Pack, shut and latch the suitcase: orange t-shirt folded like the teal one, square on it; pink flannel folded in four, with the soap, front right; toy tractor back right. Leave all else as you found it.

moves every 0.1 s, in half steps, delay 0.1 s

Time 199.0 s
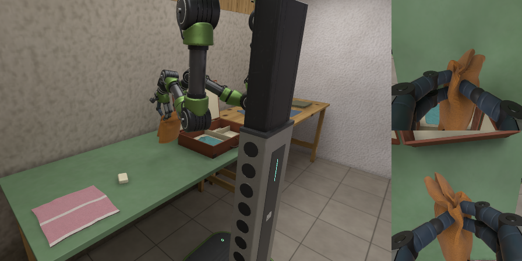C521 R483598585494600494573500432003t500490642i512511645m488510644e579571556 L463598564506600506427500568005t500510643i512488645m488488645e507571474

B500434500
B500433501
L504498499 B500433501
B500435500
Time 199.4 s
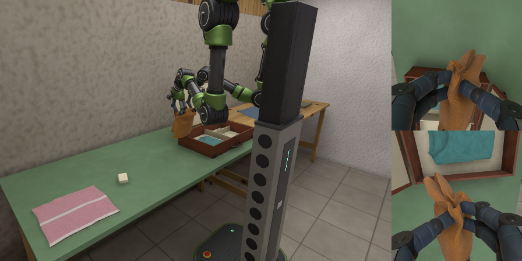C521 R503598606494600494574500432003t500490642i512511645m488510644e598571577 L483598585506600506426500568005t500510643i512488645m488488645e527571495

B500439500
B500443500
B500448500
B500455500
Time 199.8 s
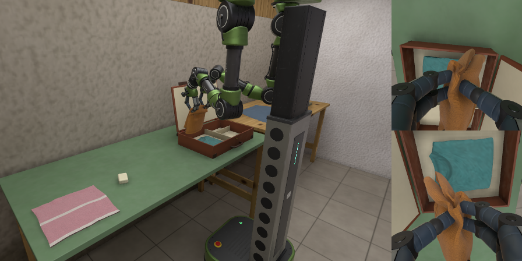C521 R520598625494600494574500432003t500490642i512511645m488510644e615571595 L500598604505600506426500568005t500510643i512488645m488488645e543571513

B500463501
B501470501
B501479500
B500488500
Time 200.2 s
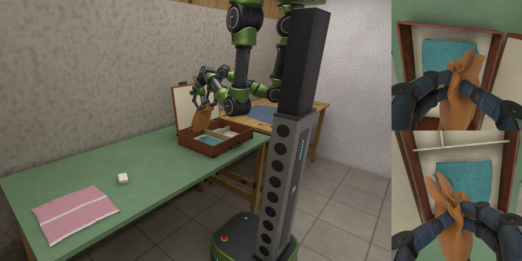C521 R529598635494600494574500432003t500490642i512511645m488510644e624571605 L509598613505600506426500568005t500510643i512488645m488488645e552571523

hold
hold
hold
hold
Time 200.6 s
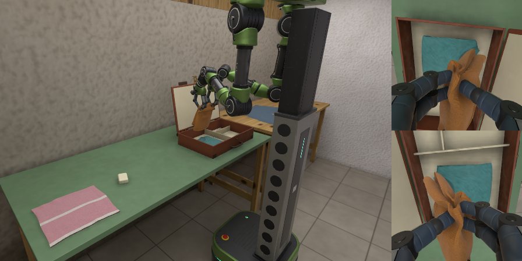C521 R529598634494600494574500432003t500490642i512511645m488510644e625571606 L509598613506600506426500568005t500510643i512488645m488488645e553571524

hold
hold
hold
hold
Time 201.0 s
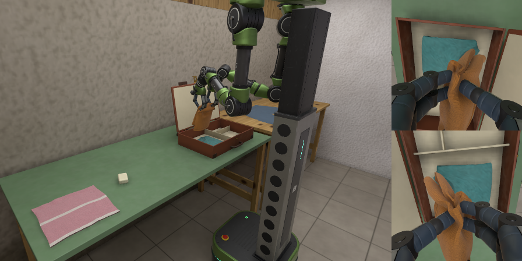C521 R529598635494600494574500432003t500490642i512511645m488510644e625571606 L510598614506600506426500568005t500510643i512488645m488488645e553571524

hold
hold
hold
hold
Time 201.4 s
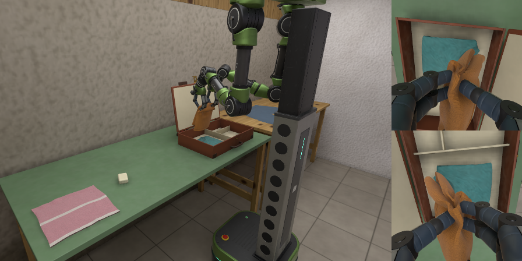C521 R529598635494600494574500432003t500490642i512511645m488510644e625571606 L509598613506600506426500568005t500510643i512488645m488488645e553571524

hold
hold
hold
R500502500 L500502500
R497506503 L499506501
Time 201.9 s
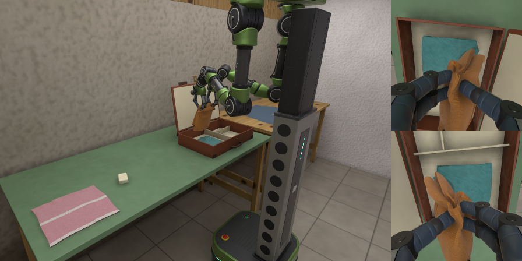C521 R529598635494600494574500432003t500490642i512511645m488510644e625571606 L510598614506600506426500568005t500510643i512488645m488488645e553571524

R493512507 L493512504
R488520508 L488520508
R485526511 L484526512
R484532512 L483532514
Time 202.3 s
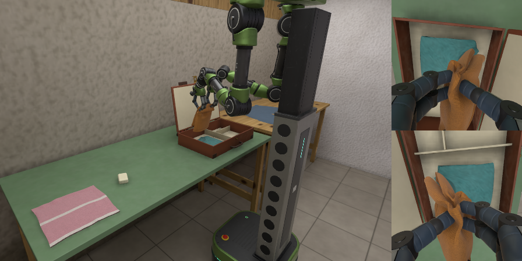C521 R528601636494600494574500432003t500490642i512511645m488510644e623571606 L508601615506600506426500568005t500510643i512488645m488488645e553571525

R483534514 L484534512
R485536511 L487536512
R490536510 L490536510
R491536508 L491536508
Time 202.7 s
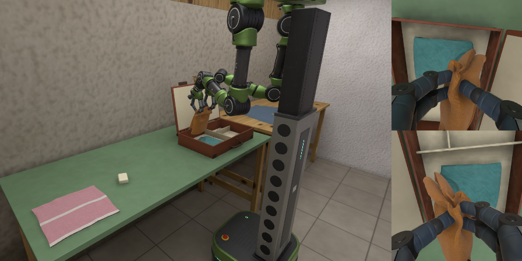C521 R525607638494600494574500432003t500490642i512511645m488510644e622571607 L505607617506600506426500568005t500510643i512488645m488488645e552571526

R494538505 L493536504
R494538503 L496538501
R497540500 L497540500
R500540497 L500540497
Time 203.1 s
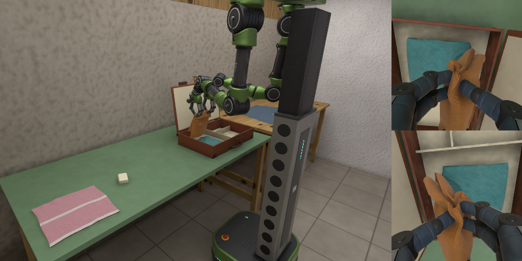C521 R523614639494600494574500432003t500490642i512511645m488510644e622571607 L504614618506600506426500568005t500510643i512488645m488488645e552571526

R502542496 L500542497
R503542497 L503542497
R503540497 L501540499
R503538497 L503538497
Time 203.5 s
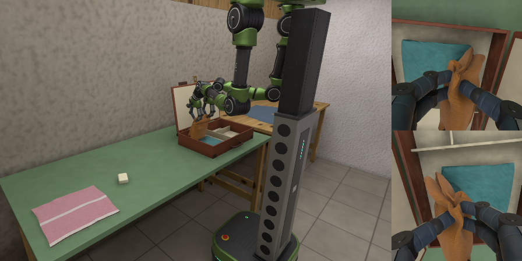C521 R523621639494600494574500432003t500490642i512511645m488510644e622571606 L503621618506600506426500568005t500510643i512488645m488488645e552571526

R506534495 L506534495
R513528491 L512528489
R520522484 L520524484
R528520477 L528520477
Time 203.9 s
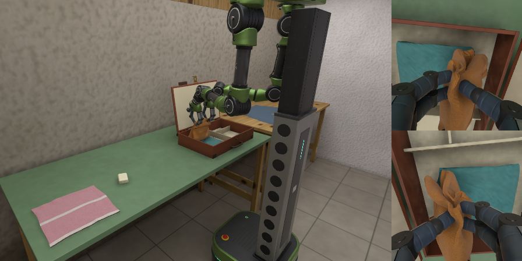C521 R524627638494600494574500432003t500490642i512511645m488510644e624571606 L504627617506600506426500568005t500510643i512488645m488488645e553571524

R533520474 L533520474
R535520473 L535520473
R532522476 L533522474
R531524477 L529524476
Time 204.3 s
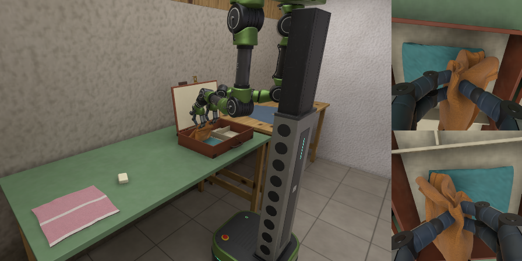C521 R530631634494600494574500432003t500490642i512511645m488510644e630571604 L510631613505600506426500568005t500510643i512488645m488488645e556571518

R528526480 L529526478
R528528480 L526528481
R526528481 L525528480
R526530481 L525530480
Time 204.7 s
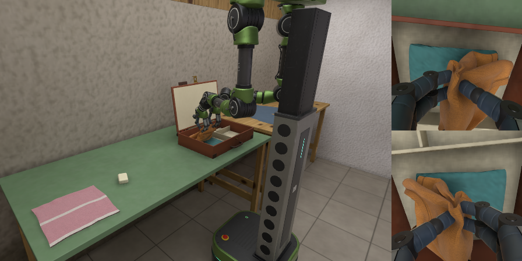C521 R534636631494600494574500432003t500490642i512511645m488510644e635571603 L514636609505600506426500568005t500510643i512488645m488488645e557570514

R522530482 L525530482
R520532484 L522532485
R519534485 L519532488
R519536488 L517534486
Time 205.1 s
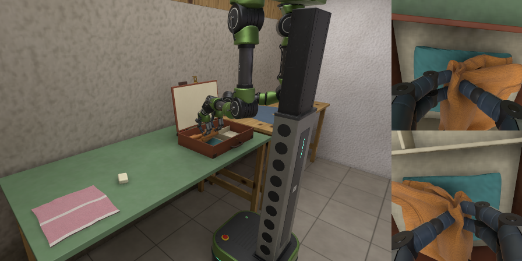C521 R538641628494600494574500432003t500490642i512511645m488510644e638570603 L518641607505600506426500568005t500510643i512488645m488488645e558570512

R516536488 L516536488
R515536489 L516538488
R513538491 L513538491
R510538493 L510538490
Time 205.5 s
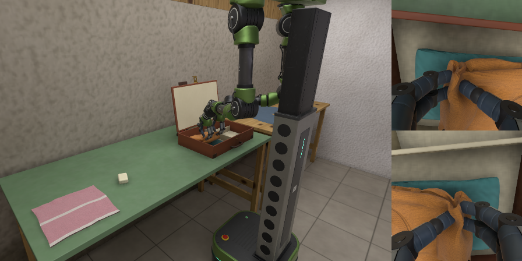C521 R540648626494600494574500432003t500490642i512511645m488510644e639570603 L521648605506600506426500568005t500510643i512488645m488488645e558570511

R509536495 L506536495
R504532496 L504532496
R503524497 L503524497
R501518499 L503518497
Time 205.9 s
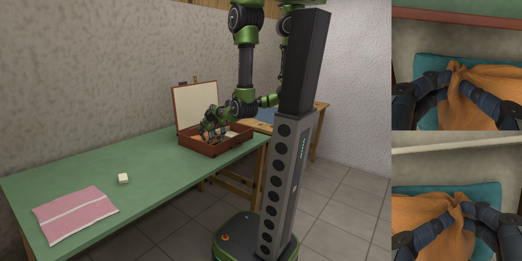C521 R541654625494600494574500432003t500490642i512511645m488510644e638570603 L522654604505600506426500568005t500510642i512488645m488488645e557570511

hold
Rt500523487
hold
hold
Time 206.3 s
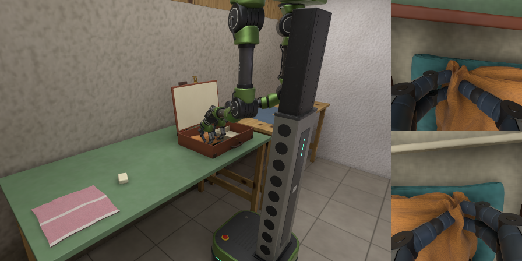C521 R541654625493600494574501432003t500490642i512511645m488510644e638570603 L522654604505600507426499568005t500510642i512488645m488488645e557570512

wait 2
R504506499t500522488i500480491m500482492 L500504497t500478487i500521490m500519491
R503502500t500521488i500481491m500483492 L500500497t500478488i500520490
R503500500t500519490i500482492m500484493 L500500497t500480490i500519492m500517493
R503500500t500511496i500490497m500492497 L501500499t500489496i500511496m500510497
R504500499t500497502i500501501m500503501 L501500499t500503502i500499500m500499501
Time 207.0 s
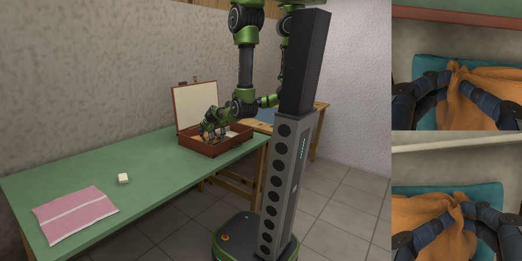C521 R541654625494600494574501432004t500490642i512512645m488510644e638570603 L522654604505600506426500568006t500510642i512487646m488488645e557570511

R506502497t500492503i500506501m500507502 L504500496t500508503i500495501m500495501
R507502496t500488503i500508501m500510502 L504502493t500511503i500493501m500492501
R509502495t500489503i500508501m500509502 L506502492t500511502i500494500m500492500
R509500495t500489501i500509501m500509501 L507502493t500512501i500494500m500493500
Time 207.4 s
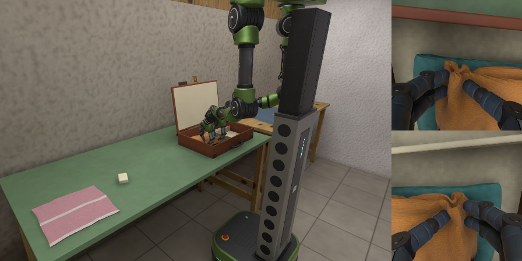C521 R542654624494600494574500432022t500480645i512519646m488519647e639570603 L522654603505600506426500568021t500519645i512481647m488481646e558570510

R507500493t500492501m500504501 L507500493t500510501i500497500m500495500
R506500495t500491500i500504500m500503500 L506500495t500511501i500496500m500496500
R506502495i500501500 L506500495m500498500
R506502495t500493500i500502500m500503500 L506502495t500509501i500496500m500497500
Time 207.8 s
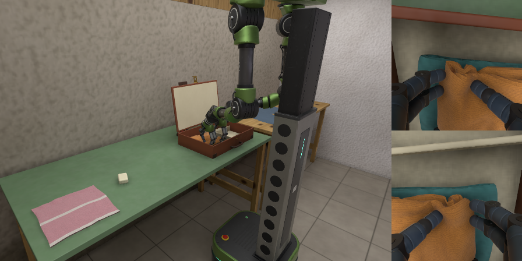C521 R543654624494600494574500432036t500471646i512525647m488524647e640570603 L523654602505600506426500568035t500529645i512477647m488476646e558570509

R506500495m500503500 L506500495
R506500495t500495500i500504500m500504500 L506500495t500507500i500496500m500496500
R506500495 L506500495
R506502495t500496500i500504500m500504500 L506500495t500506500i500495500m500496500
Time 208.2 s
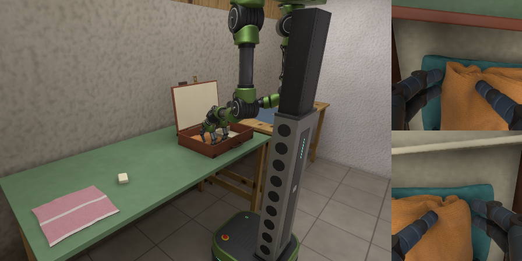C521 R544654623494600494574500432045t500466646i512528647m488528647e641570603 L524654601505600506426500568045t500534645i512473647m488472646e558569508

R506502495 L506500495m500497500
R507502493t500496499i500504499m500505499 L506500495t500505500i500495500m500495500
R507502493 L507502493i500497500
Ri500503500 L506500495t500502500
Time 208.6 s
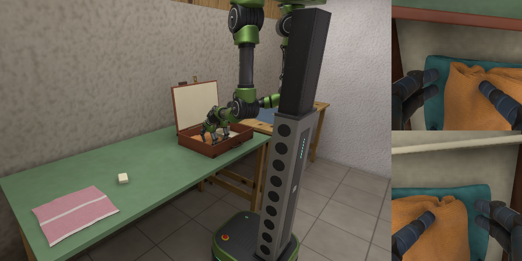C521 R545654622494600494574500432053t500462645i512531646m488532646e642570603 L525654601505600506426500568054t500538645i512468647m488468646e558569507

R504500496t500501500m500501500 L504500496m500499500
Lt500499500
Rt500503500 Lt500498500
Rt500503500 Lt500497500
Rt500504501 Lt500496500
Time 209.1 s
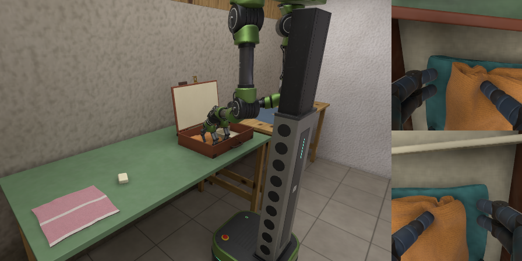C521 R545654621494600494574500432052t500464645i512533647m488533646e643570603 L526654600505600506426500568053t500538645i512467647m488467646e558569507

Lt500496500
Rt500503501 Lt500496500
Lt500496500
Rt500502500
Rt500502500 Lt500497500
hold
Lt500497500
hold
Rt500501499
hold
Lt500499500
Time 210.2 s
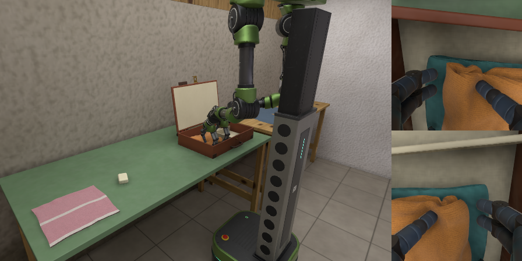C521 R546654621494600494574500432049t500467645i512533647m488533646e643570603 L526654600505600506426500568049t500533646i512467647m488467646e558569507

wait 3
Lt500500501
hold
hold
R501496499t500500501 L501498499
R501490499i500499500 L501492499t500500499m500501500
R503480500m500499500 L500482497500502500500
R503470500t500501500m500500501 L500472497t500499499i500501500
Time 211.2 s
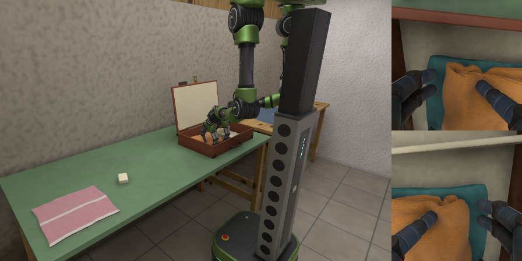C521 R546653621494600494574500432049t500466646i512533647m488533646e643570603 L526653600505600506427500568049t500533646i512467647m488467646e558569506

R501462501497502500500t500504499i500497500m500497500 L499464496m500501500
R501456501t500503500m500497500 L497458494500500497500t500497500i500503500m500503500
R505454506497502503500t500505499i500496499m500496499 L493456493502500496500t500495499i500504499m500504499
R508454509496500504500t500502500i500497500m500497500 L489454491504500496500t500497500i500503500m500503500
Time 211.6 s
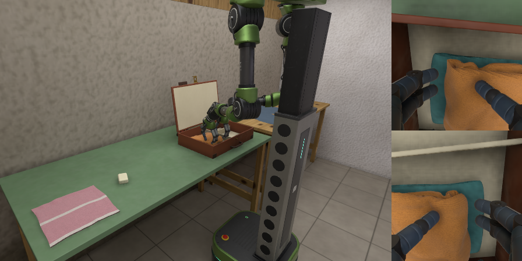C521 R546646622494600493573500432043t500470645i512530647m488530646e645569602 L525646599507600507427500568044t500531645i512470646m488470646e560569504

R511458515496500504500t500505499i500496499m500496499 L486458491504500496500t500495499i500504499m500504499
R509464516496500504500t500500501i500499500m500498500 L485464490504500496500t500491498i500508499m500507499
R507474513t500499500 L489474491t500499500i500501500m500501500
R505482509499500501500 L493482493503500497500t500503501i500499501m500499501
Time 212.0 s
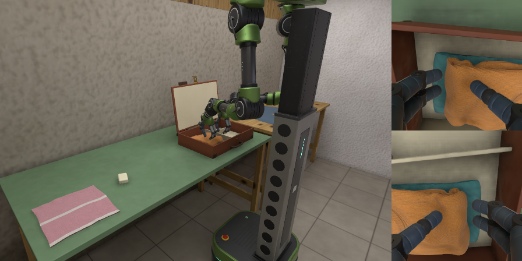C521 R547639624491599490573500432039t500472645i512528646m488527646e648569601 L523639598509599509427500568032t500524644i512475646m488475645e562568502

R504490504t500499500 L496490496
hold
hold
hold
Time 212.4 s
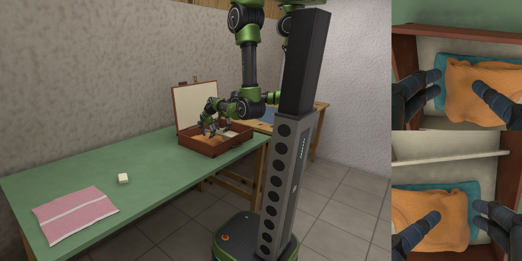C521 R548638625491599490573500432040t500471645i512528646m488528646e649569600 L522638597510599510427500568039t500529645i512473647m488473646e563568502

Lt500499500i500501500m500501500
R502500496t500504499i500498500m500498500 L503498500i500501500m500501500
Rt500503500 L506498500t500498500i500502500m500502500
R503500492t500507498i500496499m500496499 L510500499t500496499i500504499m500503499
R503500489t500501500i500498500m500498500 L513500496t500498500i500502500m500502500
R503500486t500503500i500497500m500497500 L514502498t500497499i500503499m500503499
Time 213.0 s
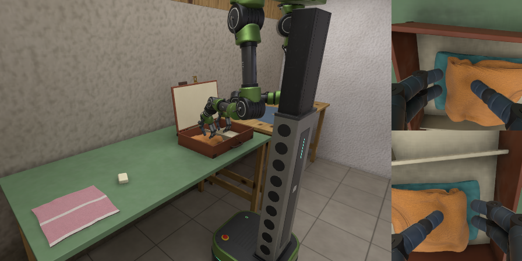C521 R548638624491599490573500432032t500476644i512525646m488525646e649568601 L523638597510599510427500568033t500525645i512476646m488475646e562568501

R503500486t500511497i500491498m500491498 L514502498t500489497i500509498m500509498
R503502483t500502500i500498500m500498500 L514502498499500501500t500497500i500503500m500502500
R503504483t500509497i500493498m500493498 L516502496t500490497i500508498m500507498
R503504486t500497503i500500502m500501502 L514504498t500502501i500500501m500499501
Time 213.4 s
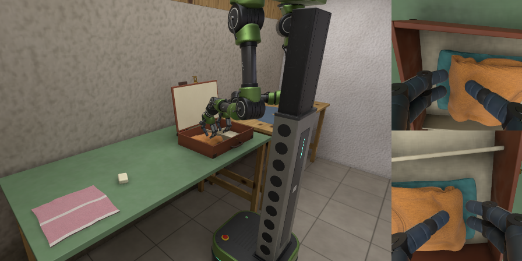C521 R548639621491599490573500432021t500481643i512520645m488520645e650568601 L525639597509599509427500568022t500519644i512481645m488480645e562567500

R503504486t500504500i500497500m500497500 L514504498t500492498i500507499m500507499
R505504487t500498503i500499502m500499502 L514506498t500502503i500499502m500501502
R503506486t500507498i500494499m500494499 L514506498t500495499i500505499m500505499
R505508487t500501501i500497501m500497501 L514506498t500501502i500500501m500501501
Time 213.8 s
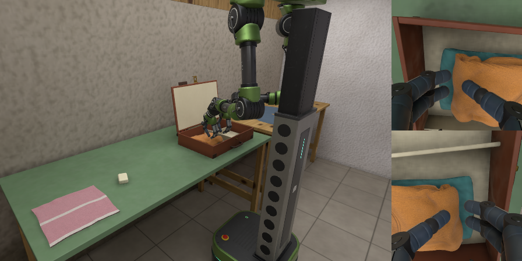C521 R549640619491599490573500432017t500483645i512517646m488517646e651568602 L528640597509599509427500568015t500516644i512484646m488484646e561567499

R503508489501498499500t500506498i500496499m500496499 L511506498t500497499i500504499m500503499
R503508489t500499502i500500501m500500501 L511508498t500503502i500499501m500499501
R503508489t500501500i500498500m500498500 L511510498t500500501i500501500m500500501
R503510489t500508497i500492498m500492498 L511510498499500501500t500490496i500508497m500508498
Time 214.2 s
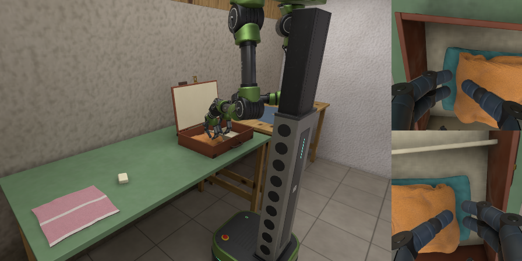C521 R549641617492599490573500432011t500486645i512514646m488514646e651568603 L530641596509599509427500568014t500516645i512486646m488485646e560567498

R502510490t500501500i500499500m500499500 L510510499t500496501i500503501m500503501
R503512492t500508497i500494498m500494498 L509510497t500500501i500499501m500501501
R503512494t500498502i500500501m500500501 L507512499t500497499i500502500m500503499
R503512494t500501500i500498500m500498500 L506512497t500500501i500501501m500502501
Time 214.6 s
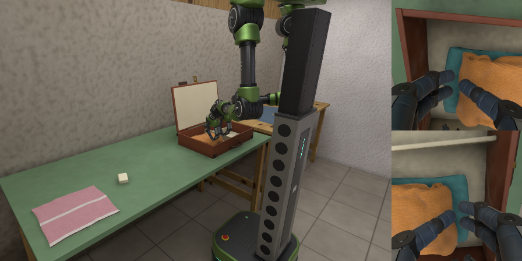C521 R550643616492599490574500432000t500492643i512509645m488509645e651568603 L531643596508599508427500568006t500511645i512488646m488488646e560567498

R503512494t500508496i500493497m500493497 L504512499t500494498i500505498m500505498
R502512496t500501500i500499500m500499500 L504512499t500488495i500510496m500510496
R502514496t500506498i500495498m500495498 L504514499t500498501i500504500m500504500
R502514496t500497504i500500503m500500503 L503514497t500501503i500500502m500501502
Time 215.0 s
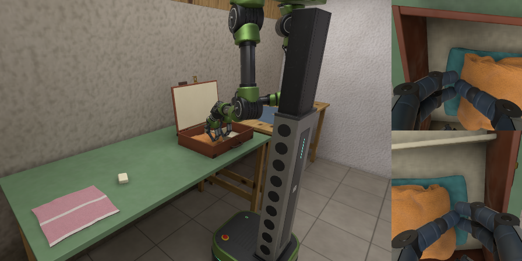C521 R550646615492599490573499432000t500494643i512506645m488506645e651568603 L532646596508599509427500568000t500504642i512495644m488495644e559567498

R502514496t500499503m500499502 L503514497t500502503i500500502m500500502
R501514499t500500503i500499502m500499502 L503514497t500499500m500501500
R501514499t500504498i500496498m500496498 L503514500t500491495i500507497m500507497
R501514499t500515492i500488494m500488494 L503514500t500482490i500514493m500514493
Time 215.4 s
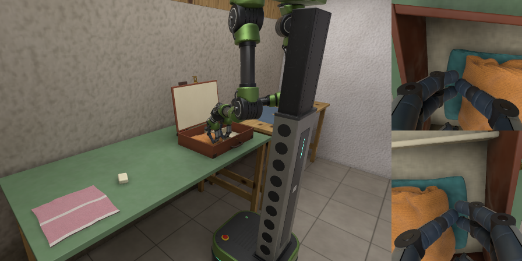C521 R550648615492599490573499432000t500494645i512505647m488505647e650568604 L532648596508599509427500568000t500505644i512495646m488495646e559567499

R500512500t500524484i500480489m500480489 L500514500t500474483i500521488m500521488
R500512500t500518490i500485493m500485493 L500514500t500480488i500516491m500517491
R500514500t500510495i500491496m500491496 L500512500t500488493i500511495m500511495
R499512501t500503499i500497499m500497499 L499510501t500496498i500505498m500505498
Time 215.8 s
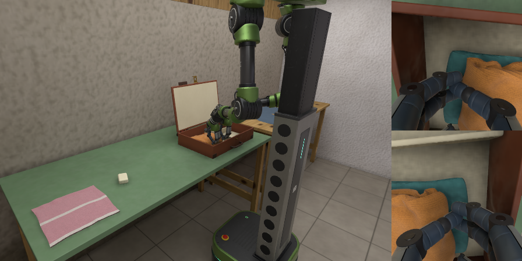C521 R550651615492599490573499432000t500498643i512502645m488502645e649569604 L532651596509599509427500568000t500499642i512498644m488498645e559568500

R497510503t500498501i500501501m500501501 L497508503t500502501i500499500m500499500
R494506505 L494506505t500505502i500497501m500497501
R493502507t500499500 L493502507
R491500508 L491500508
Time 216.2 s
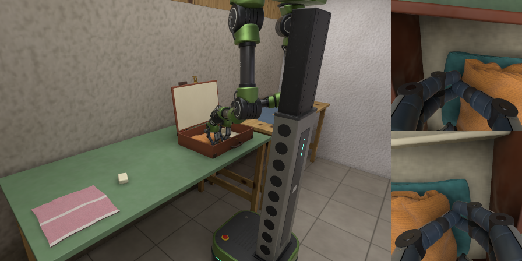C521 R549652616492599490574499432000t500496644i512504646m488504646e648569603 L531652597509599509427500568000t500503643i512496645m488496646e559568501

R491498508 L491500508
R491498508t500507497i500495498m500495498 L491500508t500496498i500504498m500504498
R491498508t500518490i500486493m500486493 L491500508t500485491i500513493m500513493
R490500510t500527482i500478487m500478487 L491498508t500476483i500521488m500521488
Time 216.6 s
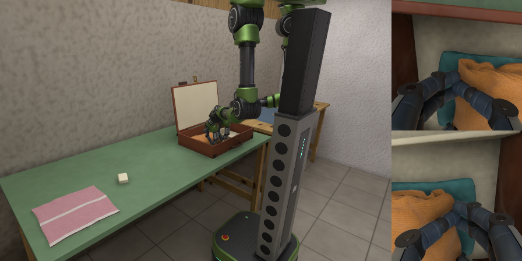C521 R547652617492599490573499432000t500498643i512503646m488503646e646569603 L529652598509599508427500568000t500501642i512497645m488497645e559568503

R490500510i500479487m500479487 L490498510
R490500510 L490498510t500480486
R491500508t500521485 L490500510
R491498508 L490500510t500480487
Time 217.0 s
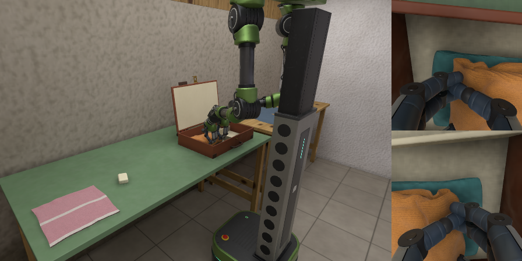C521 R545652619492599490574499432000t500502641i512500644m488500644e644570603 L527652600509599509427500568000t500498640i512500644m488500644e559569505

R491498508501500501500 L491500508
R490498510 L491498508
R490500510 L491498508
R490500510 L490498510
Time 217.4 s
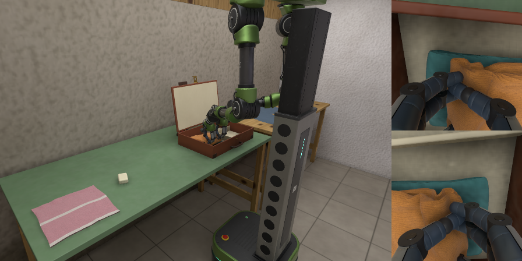C521 R543652621491599491574500432000t500502641i512500644m488500644e642570603 L526652602509599509427500568000t500498640i512499644m488500644e559569507

R491500508 L490500510
R493498507 L491500508
R494498505
hold
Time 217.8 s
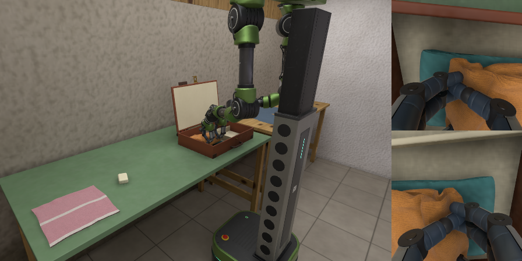C521 R542652622491599491573500432000t500502641i512500644m488500644e641570603 L524652603509599509427500568000t500498640i512499644m488500644e558570509

L500498500
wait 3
R501502499 L503502500
R501508499 L501506499
R501512499 L501506499
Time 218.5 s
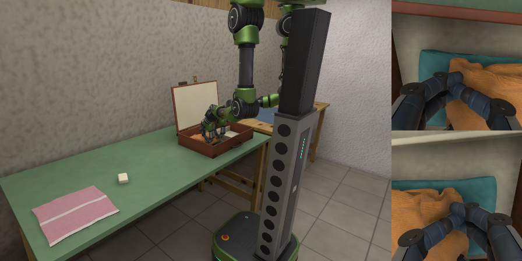C521 R542652623491599491574500432000t500502641i512500644m488500644e640570603 L524652604509599509427500568000t500498640i512499644m488500644e558570509

R501512499 L500506500
R501510499 L500506500
R501510499
hold
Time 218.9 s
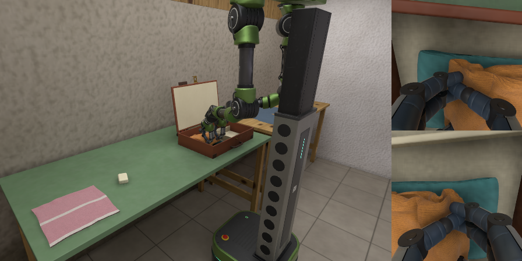C521 R542654622491599491574500432000t500502641i512500644m488500644e640570603 L524653604509599509427500568000t500498640i512499644m488500644e558570510

R501502499
hold
L501500499
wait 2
L503500497
R506502497 L504502496
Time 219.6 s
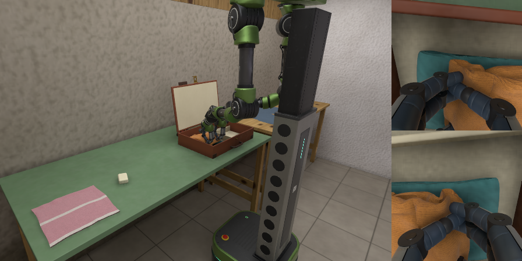C521 R542655622491599491574500432000t500502641i512499644m488500644e640570603 L524654603508599509427500568000t500498640i512499644m488500644e558570509

R509502495 L507502493
R509500492 L509500492
R509500492 L509498492
R509500492 L509500492
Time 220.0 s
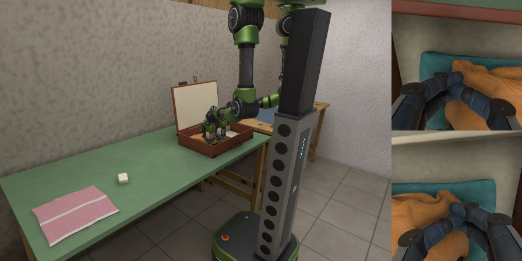C521 R543655621491599491574500432000t500502641i512499644m488500644e641570603 L525654602508599509427500568000t500498640i512499644m488500644e558569508

R509500492 L509502492
R509500492 L510502490
R507500493
L506500495
